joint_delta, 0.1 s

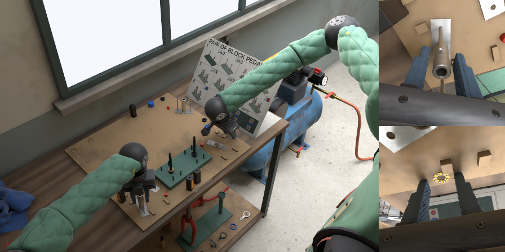R joints 94 48 -123 107 71 -85 -24, 708 -370 27, -3 -45 -89, 100 -6 -1, 34. L joints 85 39 -105 107 -100 73 -148, 716 117 58, 0 0 -100, -63 -78 0, 32. Torso joints 635. Camera 86 550 1050, 51 -55 -66, -74 -67 -1

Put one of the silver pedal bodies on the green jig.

R499500500499500500499466 L500500500500501501499468
